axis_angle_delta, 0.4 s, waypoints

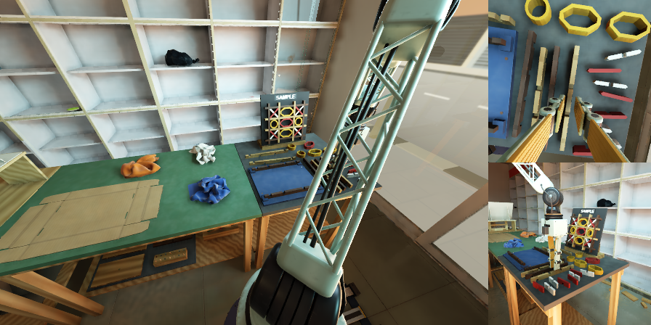R 124 -779 61, 0 0 -100, -56 -83 0, 24. Base. Camera 37 145 651, 52 -60 -61, -75 -66 0

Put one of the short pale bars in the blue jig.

position: 0.0 0.1 -2.9
